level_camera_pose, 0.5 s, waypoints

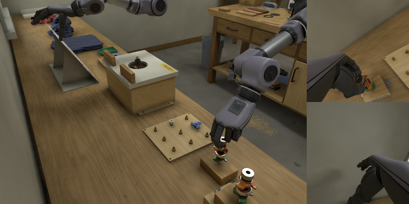R -437 274 1010, -57 80 -18, -82 -56 11, 96, tips 15 -12 123, 26 105 124, 5 106 125, -16 106 122, -40 102 103. L 194 486 561, 0 100 1, 79 -1 62, 28, tips 15 -25 125, 22 -68 125, 5 -68 125, -11 -40 65, -27 -38 59. Base. Camera 1463, -1 53 85, 100 3 0
R391569502443580482418444511096t500500500i500500500m500500500r500500500l500500500 L548622390500600501579499562028t500500500i500500500m500500500r500500500l500500500 B500500500

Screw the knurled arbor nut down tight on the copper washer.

R391568502 L548622390500600500489500599028r500500501
